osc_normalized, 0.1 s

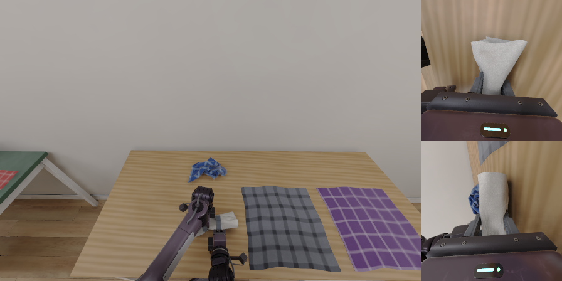R 373 -34 867, 93 0 -38, -38 0 -93, 47. L 374 26 842, -20 0 -98, 98 0 -20, 33. Base. Head 0 45. Camera 135 0 1635, 71 0 -71, 0 -100 0

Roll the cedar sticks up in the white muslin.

[0.000, 0.000, 0.000, -0.001, -0.005, 0.001, 0.15, 0.002, 0.000, 0.002, 0.000, 0.000, 0.000, 0.46, 0.000, 0.000, 0.000, 0.000, 0.000]
